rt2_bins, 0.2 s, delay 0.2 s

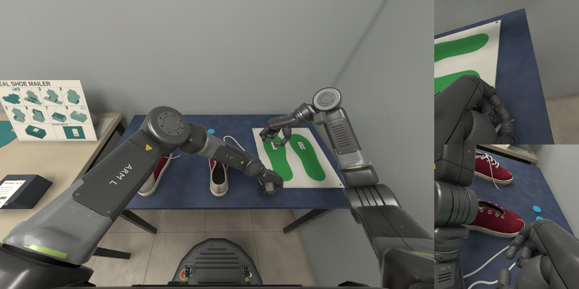R 470 -212 173, -23 11 -97, 43 90 -1, 6, tips 18 32 106, 18 61 108, 7 44 74, -10 40 66, -21 39 59. L 345 -234 -4, -29 -10 -95, -32 95 0, 0, tips 18 -39 106, 19 -51 108, 6 -44 69, -10 -40 61, -21 -39 56. Base. Head 0 46. Camera 100 -3 601, 65 0 -76, 0 -100 0

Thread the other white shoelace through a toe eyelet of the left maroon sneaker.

0 128 128 128 128 128 128 239 128 128 128 128 128 128 128 128 128 128 128 128 128 128 128 125 137 134 128 128 128 255 128 128 128 128 128 128 128 128 128 128 128 128 128 128 128 128 128 128 128 128
